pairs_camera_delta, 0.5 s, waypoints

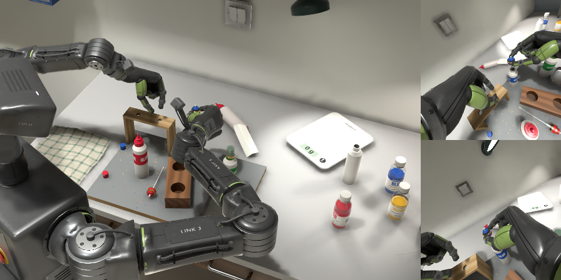R -35 -76 1566, -35 -22 91, 89 -37 26, 7, tips 16 32 124, 16 63 125, 6 45 63, -10 43 56, -22 42 51. L -150 -91 1598, 22 87 45, -76 44 -48, 6, tips 15 -32 124, 16 -62 125, 6 -44 74, -10 -40 66, -21 -40 59. Base. Camera 1187, 0 -74 -67

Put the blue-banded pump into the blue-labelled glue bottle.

R: position x=+0 y=+22 z=+19 rotation rx=-0.4 ry=+0.2 rz=-0.3 grip=-7 thumb thumb_x=+2 thumb_y=+18 thumb_z=-6 index index_x=+2 index_y=-19 index_z=-6 middle middle_x=+0 middle_y=+0 middle_z=+0 ring ring_x=+0 ring_y=+0 ring_z=+0 little little_x=+1 little_y=-1 little_z=+1 | L: position x=+0 y=+0 z=+0 grip=-1 thumb thumb_x=+0 thumb_y=+0 thumb_z=+0 index index_x=+0 index_y=+1 index_z=+0 middle middle_x=+0 middle_y=+0 middle_z=+0 ring ring_x=+0 ring_y=+0 ring_z=+0 little little_x=-1 little_y=+0 little_z=+0 | base forward=+1 left=+0 turn_left=+0.0
